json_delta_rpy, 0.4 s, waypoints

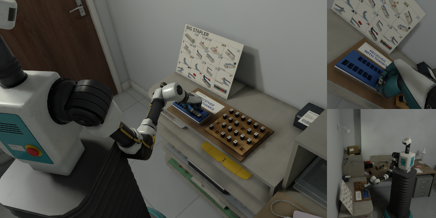R 519 -314 60, 0 0 -100, 81 -59 1, 4, tips 15 32 124, 16 58 125, 7 44 64, -10 43 56, -22 42 51. Base. Camera -411 -565 965, 68 30 -67, 26 -95 -15

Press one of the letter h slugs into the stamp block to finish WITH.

{"arm": {"position": {"x": -13.2, "y": -20.3, "z": 27.2}, "rotation": {"roll": 0.1, "pitch": 0.6, "yaw": 0.0}, "grip": 0.17, "thumb": {"thumb_x": -0.1, "thumb_y": -9.7, "thumb_z": 0.2}, "index": {"index_x": -1.1, "index_y": 11.6, "index_z": -0.9}, "middle": {"middle_x": 0.0, "middle_y": -0.8, "middle_z": 5.0}, "ring": {"ring_x": 0.5, "ring_y": -2.3, "ring_z": 4.4}, "little": {"little_x": 1.0, "little_y": -2.0, "little_z": 4.1}}, "base": {"forward": 0.8, "left": 0.0, "turn_left": 0.0}}
